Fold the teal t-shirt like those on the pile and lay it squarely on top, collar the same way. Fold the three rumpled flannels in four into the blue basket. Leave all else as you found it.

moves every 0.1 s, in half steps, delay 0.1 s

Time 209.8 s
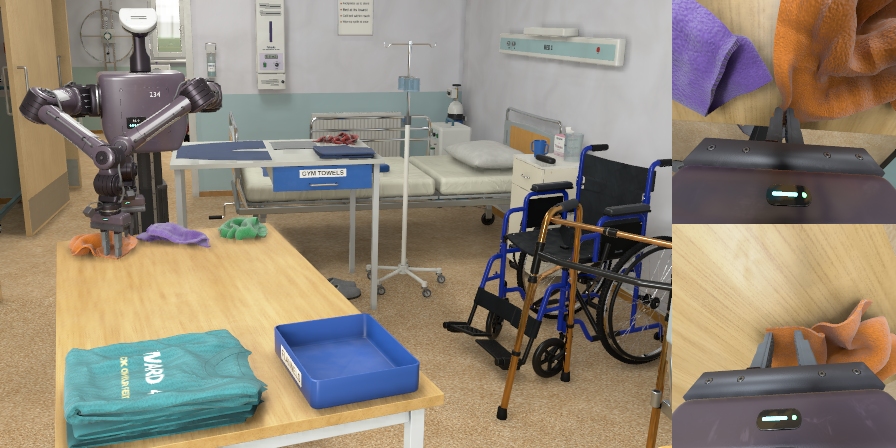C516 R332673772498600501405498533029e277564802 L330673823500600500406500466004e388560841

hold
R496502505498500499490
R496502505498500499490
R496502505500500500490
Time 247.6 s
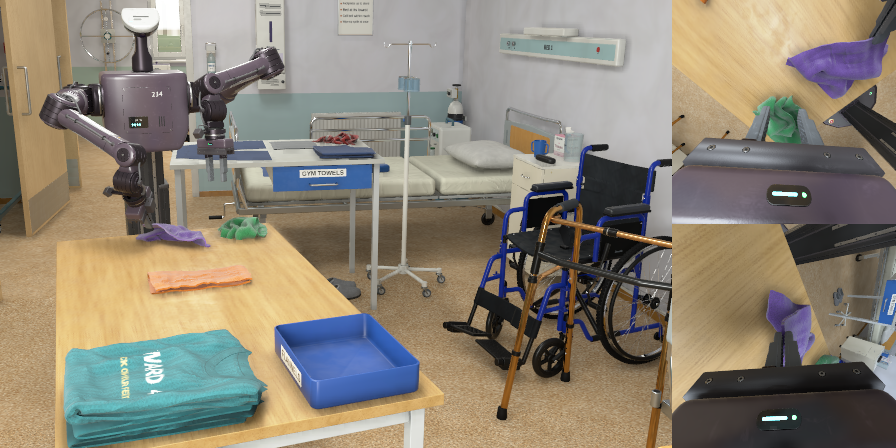C516 R352657805509580560512439579003e290569805 L406624812503600492413507549039e440537880

R489464479477486500500
R492468481474484500500
R491470483473484499500
R492466481472484496500
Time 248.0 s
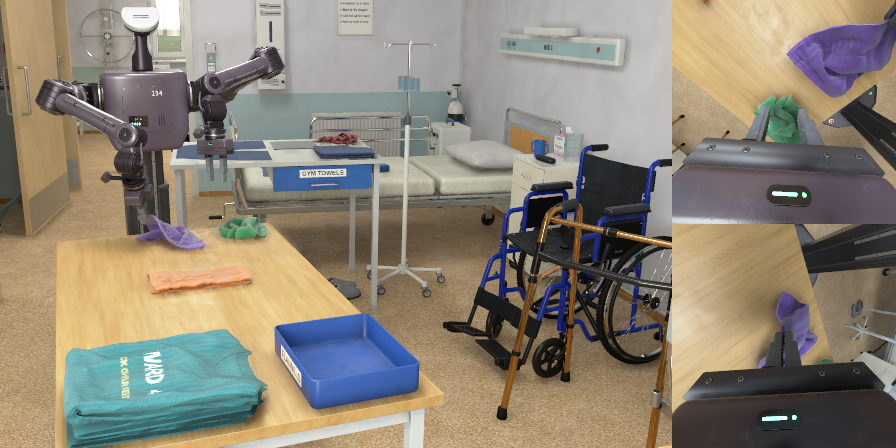C516 R350650800503589545503455589003e288558805 L406624812503600492413507549039e441537880

R492464481474482497500
R492462481473482499500
R493460479473484499500
R493456479474484497500
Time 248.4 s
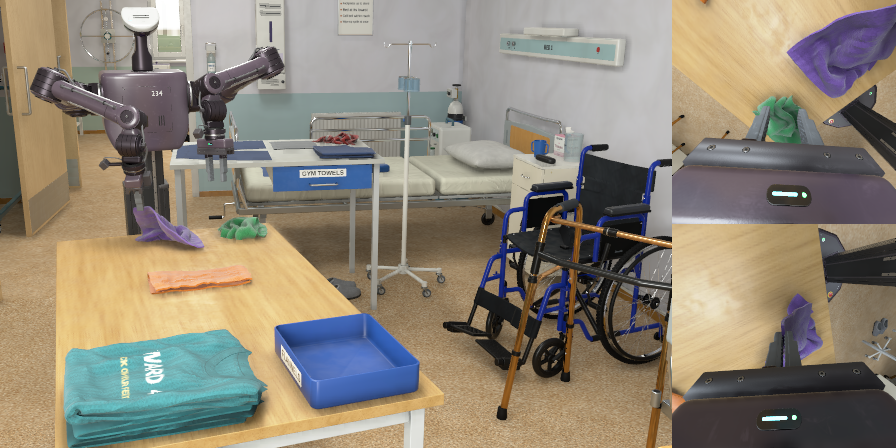C516 R349642795500597526490474596003e284550807 L406624812503600492413507549039e441537880

R493454479474482497500
R493454479473482499500
R494462482477486500500
R495470486483490499500e496476512
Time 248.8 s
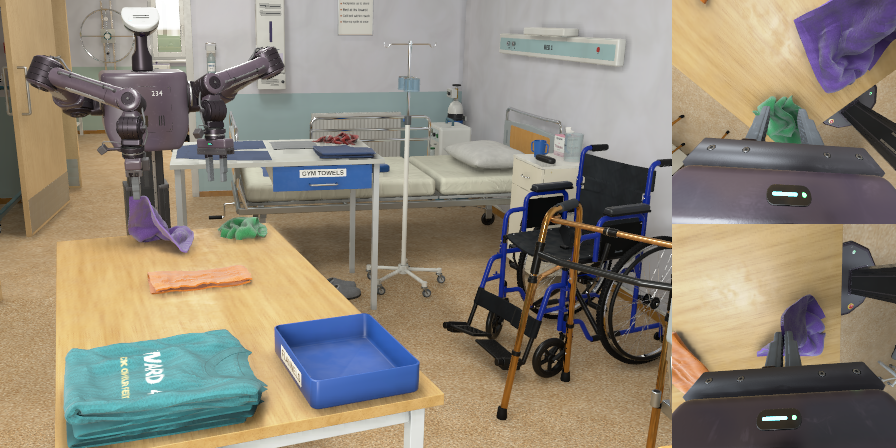C516 R348632790499600506477494597003e281541809 L406624812503600492413507549039e441537880

R496482492491494498500e498484509
R497490498496498499500
hold
R499498502
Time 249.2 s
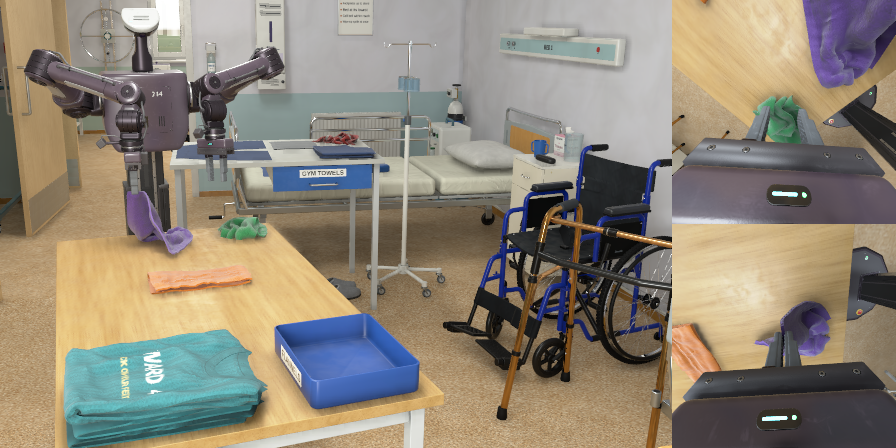C516 R347629789500600500474500597003e279537811 L406624812503600492413507549039e440537880

hold
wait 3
R499488502498494499500 L496498502496504505500
R499476502498490499500 L493498502491510508500
R498460503500486500500 L493502502489516511500
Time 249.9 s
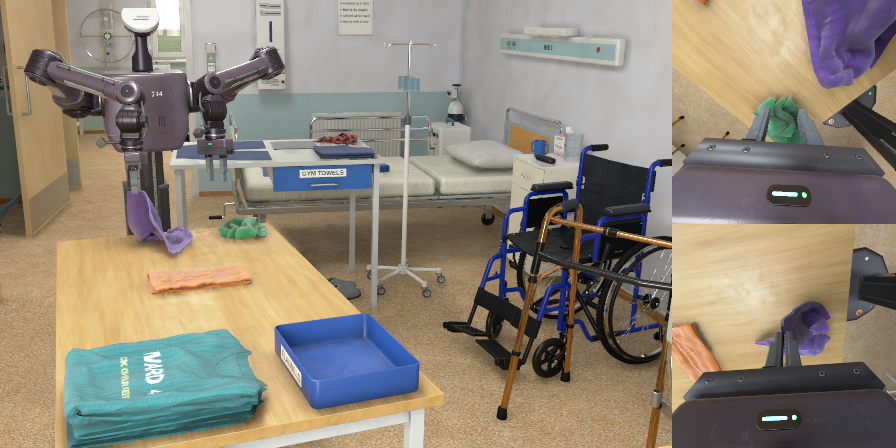C516 R347628788500600500472500596003e279537811 L405624812501600491414506550039e441538881

R499450504500480500500 L493504502485520516500
R500442503500478500500e509458525 L492504501485522519500
R499442502500478500500e512452530 L490506500485522519500
R499442502500478500500e509462525 L490508500484520520500
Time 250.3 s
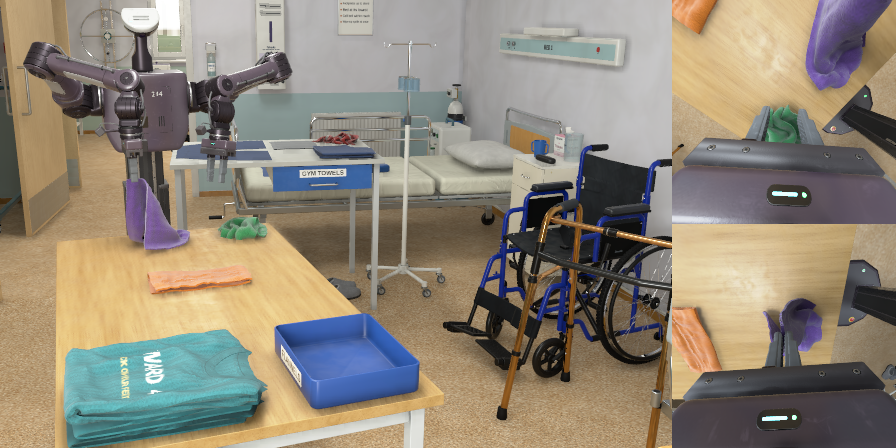C516 R347618789500600500460500592003e279530815 L404625812488598482421502562039e448542889

R496446502500478500500e508472519 L490506500484520520500
R496454502500476500500 L491504498484520520500
R496462502500474500500 L488504499486520522500
R498464503500474500500 L488504499486518522500
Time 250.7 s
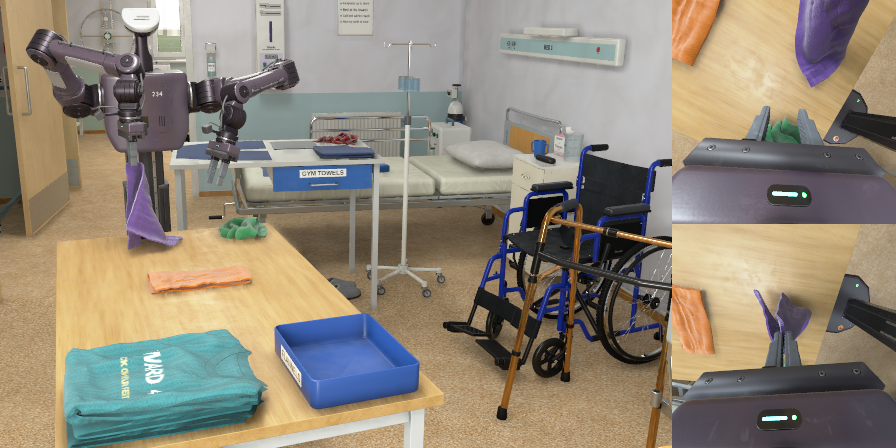C516 R347606789500600500444500583003e279523820 L402627812470592473432499573039e453549898

R498464503500472500500 L491506498484518523500
R496462505500472500500 L491506498484518523500
R495460506500474500500 L490506500486518522500
R495460506500474500500 L490506500486518522500
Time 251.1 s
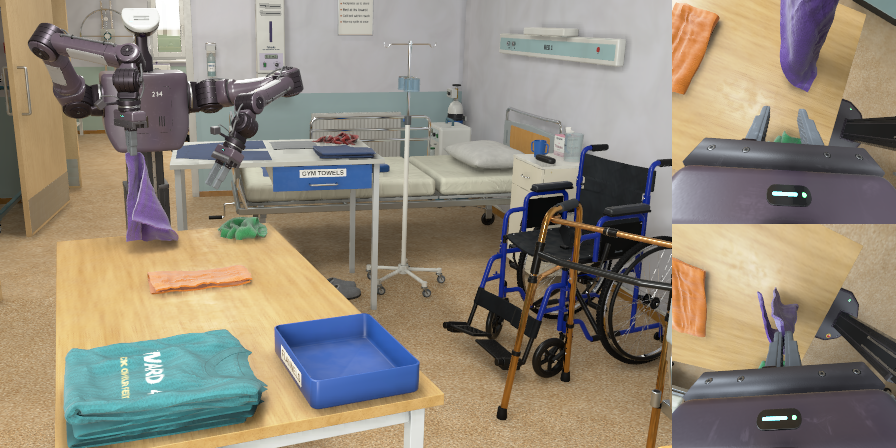C516 R347598789500600500428500570003e279518824 L401628811451581469444497583039e456555904

R495462506500474500500e512472530 L490506500486518525500
R495460506500474500500e513466538 L491508498486518525500
R495460506500474500500e513472533 L493508499486518522500
R495466506500478500500 L493506499488516519500
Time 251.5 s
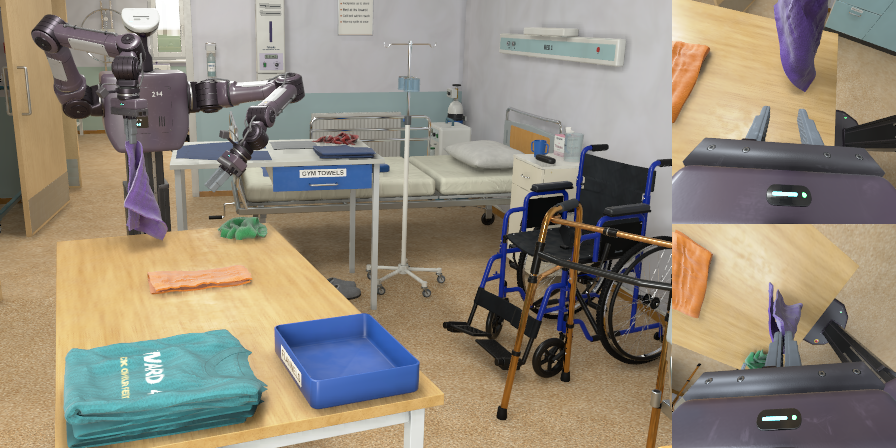C516 R347590790500600500416500554003e281512830 L399630810433568469456497590039e458560906

R496474505500482500500 L493504499492512514500
R496484502500490500500 L493502499494506508500
R496494502500496500500
hold
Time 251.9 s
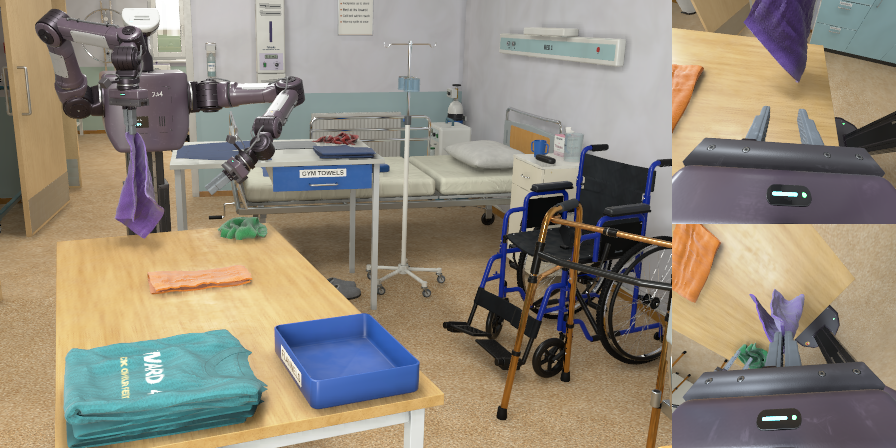C516 R347584791500600500410500543003e282509834 L398632810423558471465500594039e458563905

L498498503500500500500
R496498502
R496498502
L497498500
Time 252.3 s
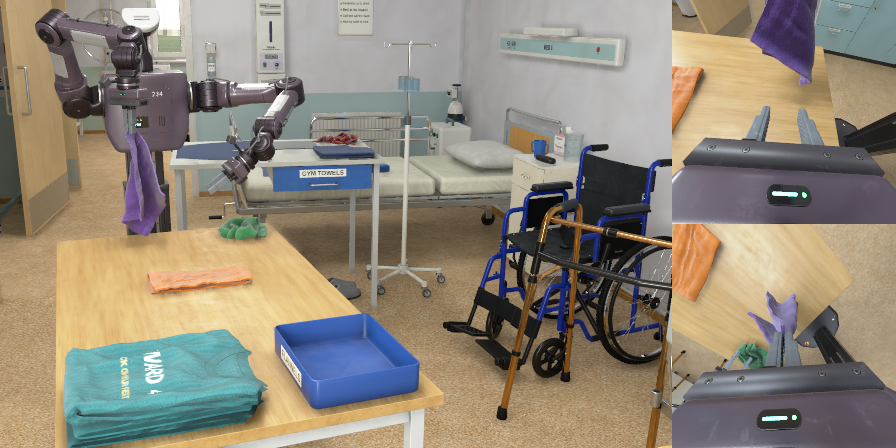C516 R347584791500600500409500542003e282509834 L398631810423557471465500594039e458563905

hold
hold
R495500503 L496498499
hold
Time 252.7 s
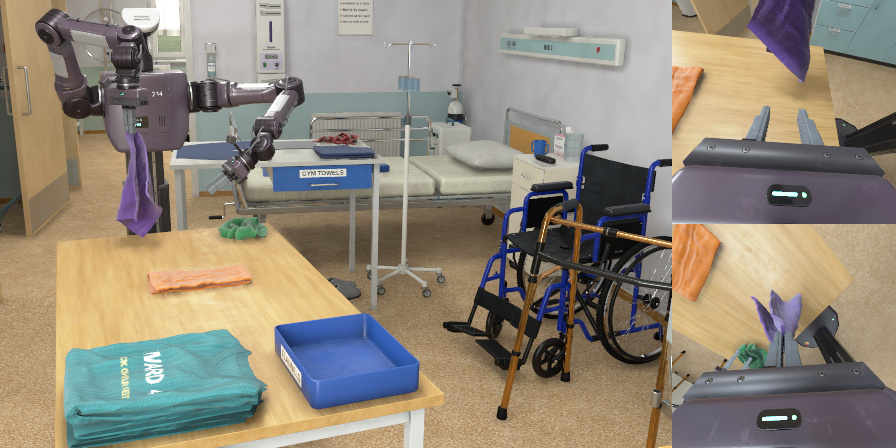C516 R347584791500600500409500542003e282509834 L398631810423557471465500594039e458563905

hold
R497498500
hold
hold
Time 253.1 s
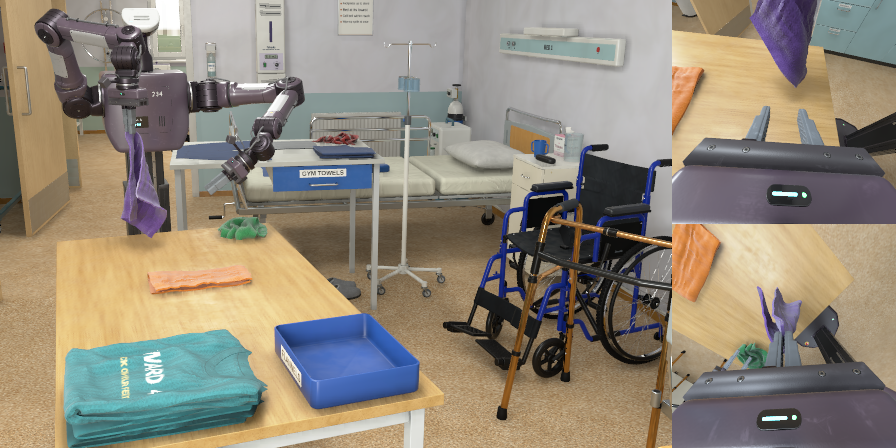C516 R346584791500600500409500542003e281509834 L398631810423557471465500594039e458563905

hold
hold
hold
hold
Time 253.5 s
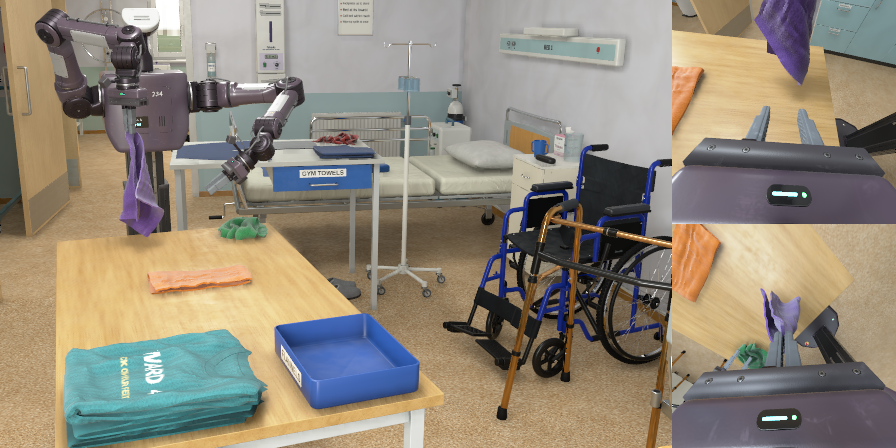C516 R346584791500600500409500542003e281509834 L398631810423557471465500594039e458563905

hold
hold
hold
hold
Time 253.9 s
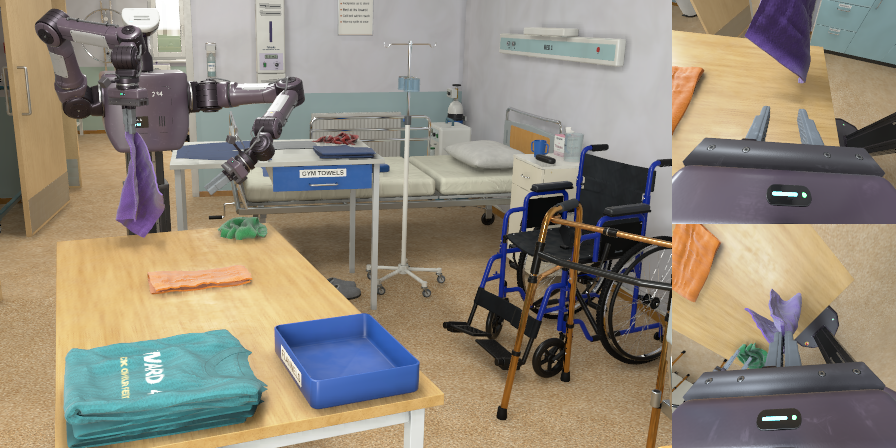C516 R346584791500600500409500542003e281509834 L398631810423557471465500594039e458563905

hold
hold
hold
hold
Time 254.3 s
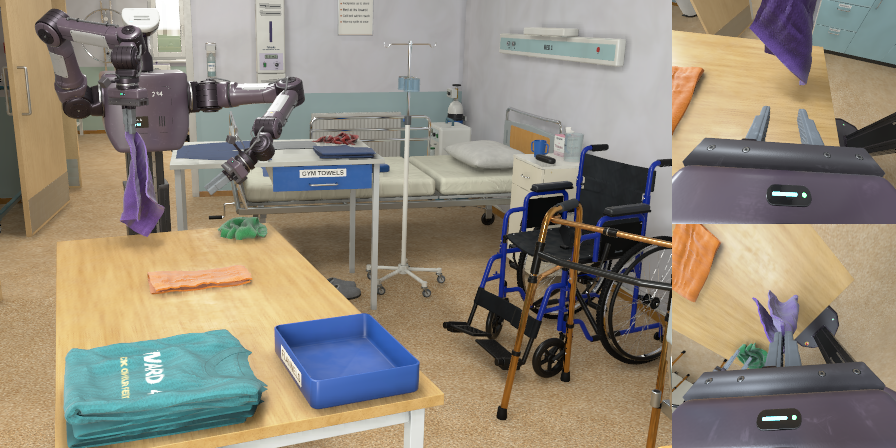C516 R346584791500600500409500542003e281509834 L398631810423557471465500594039e458563905

hold
hold
hold
hold
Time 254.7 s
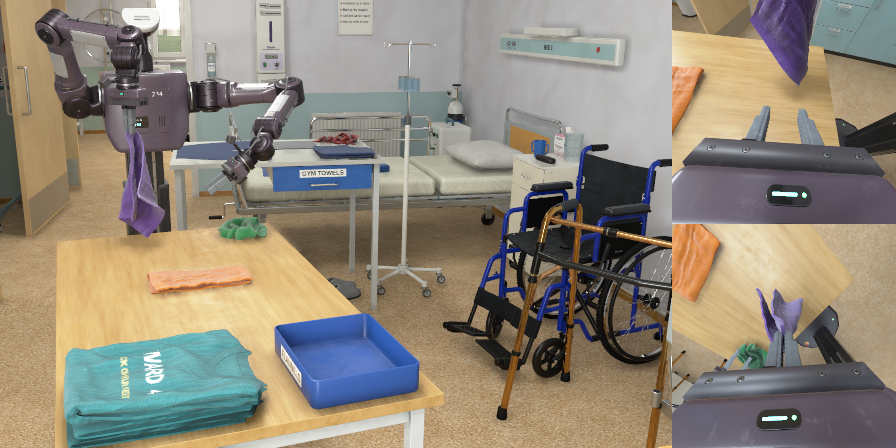C516 R346584791500600500409500542003e281509834 L398631810423557471465500594039e458563905

hold
hold
hold
hold
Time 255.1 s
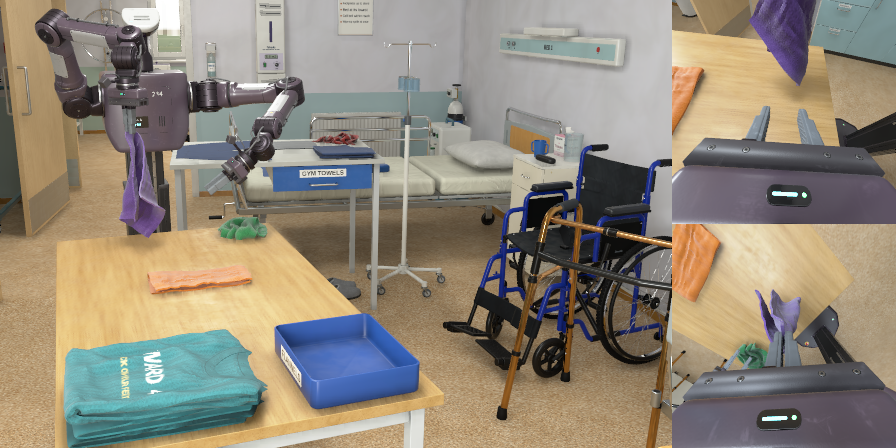C516 R346584791500600500409500542003e281509834 L398631810423557471465500594039e458563905

hold
hold
hold
hold
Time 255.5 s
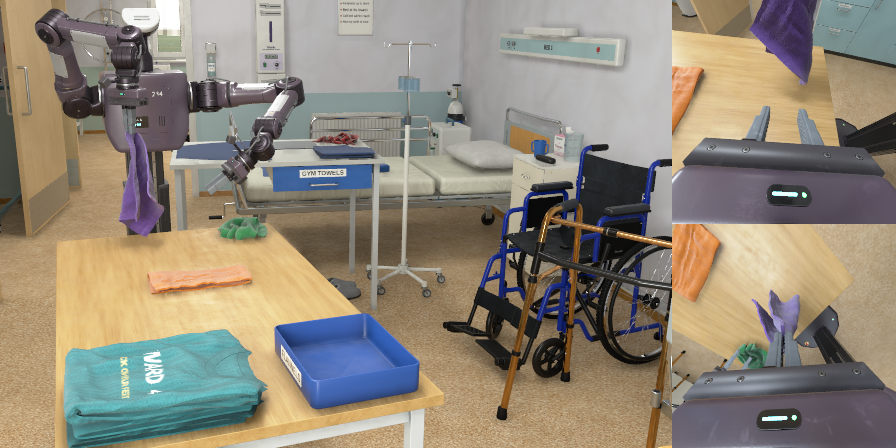C516 R346584791500600500409500542003e281509834 L398631810423557471465500594039e458563905

hold
hold
hold
hold
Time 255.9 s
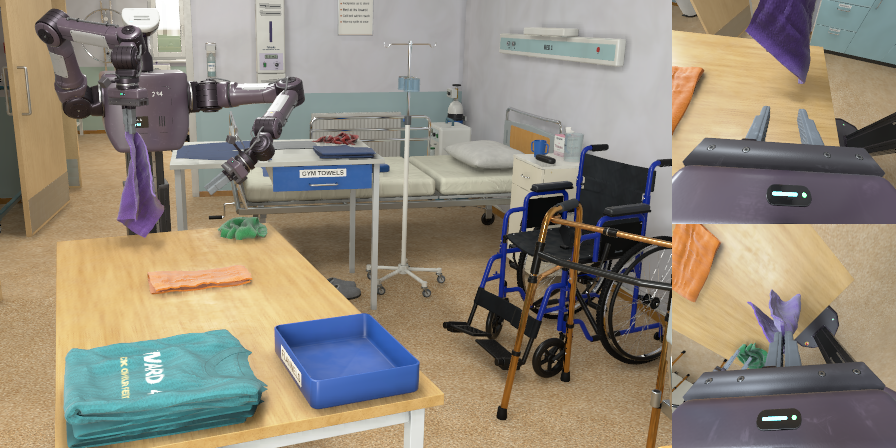C516 R346584791500600500409500542003e281509834 L398631810423557471465500594039e458563905

hold
hold
hold
hold
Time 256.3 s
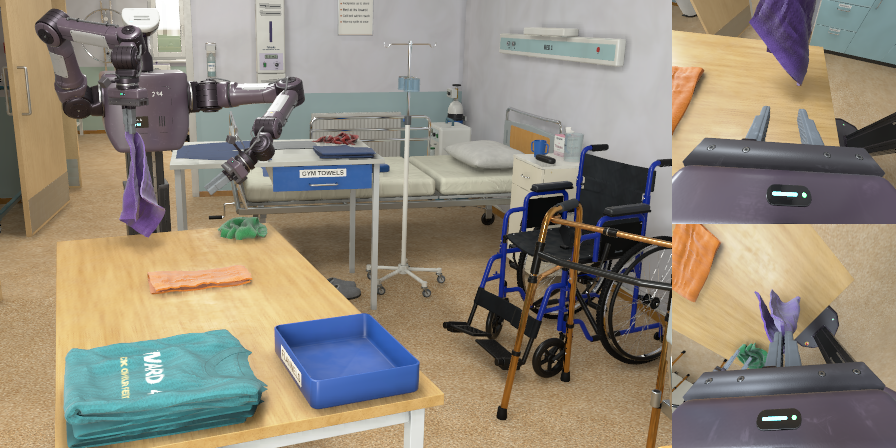C516 R346584791500600500409500542003e281509834 L398631810423557471465500594039e458563905

hold
hold
hold
hold
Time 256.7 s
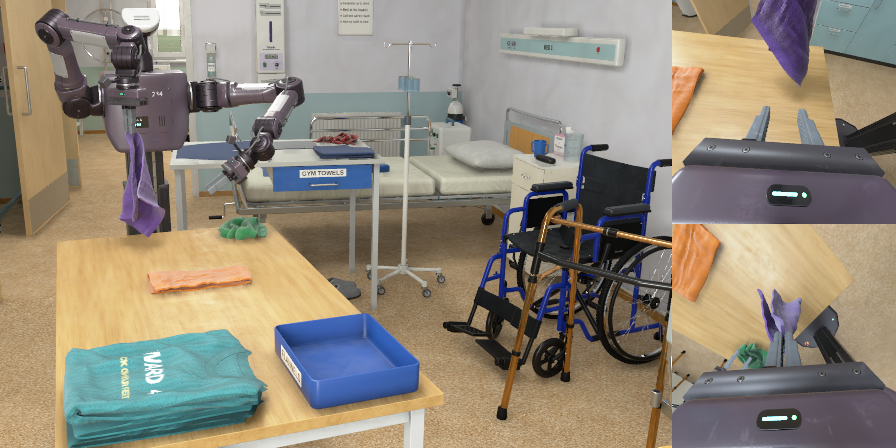C516 R346584791500600500409500542003e281509834 L398631810423557471465500594039e458563905

hold
hold
hold
hold
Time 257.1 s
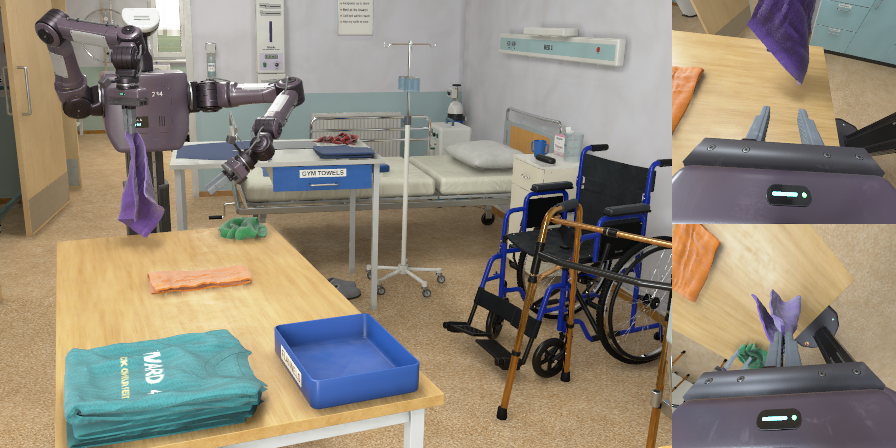C516 R346584791500600500409500542003e281509834 L398631810423557471465500594039e458563905

hold
hold
hold
hold
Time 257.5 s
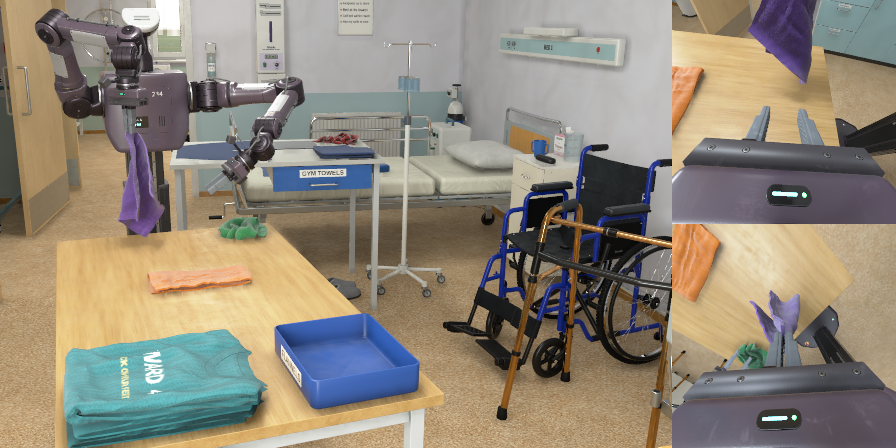C516 R346584791500600500409500542003e281509834 L398631810423557471465500594039e458563905

hold
hold
hold
hold
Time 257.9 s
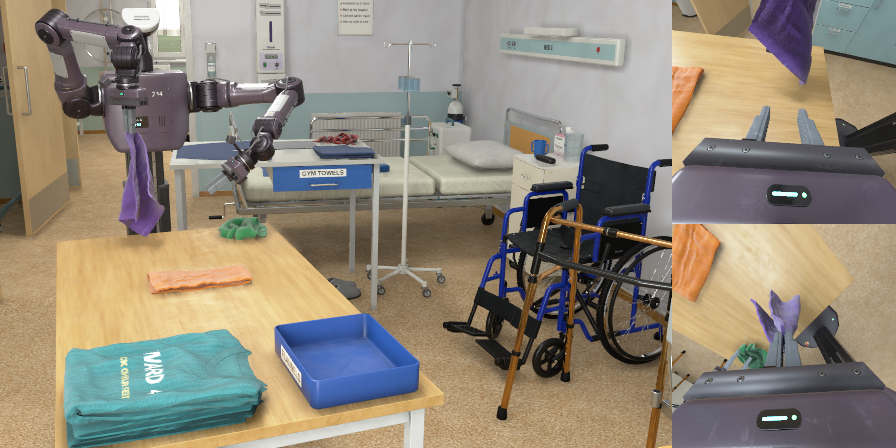C516 R346584791500600500409500542003e281509834 L398631810423557471465500594039e458563905

hold
hold
hold
hold
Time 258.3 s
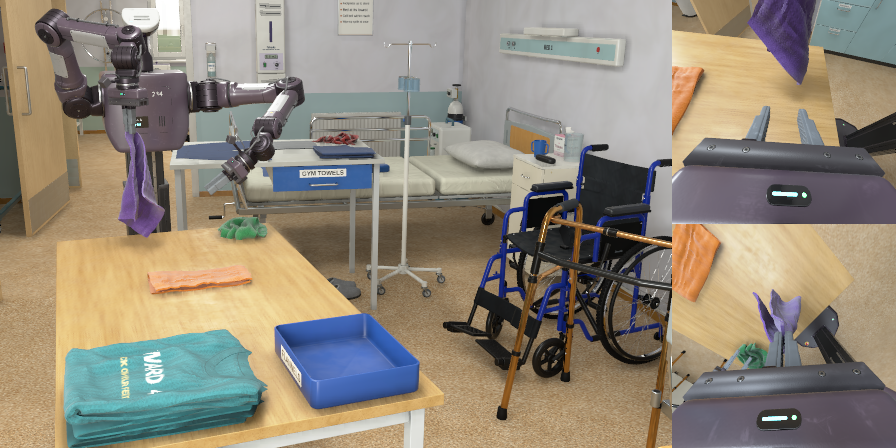C516 R346584791500600500409500542003e281509834 L398631810423557471465500594039e458563905

hold
hold
hold
hold
